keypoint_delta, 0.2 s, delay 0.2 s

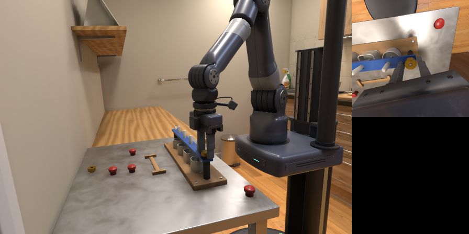R 78 239 616, 0 100 0, 41 0 -91, 37. Base. Camera 342, -1 20 98, 100 6 0

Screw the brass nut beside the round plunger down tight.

R501500499466500462530501539 B500500500
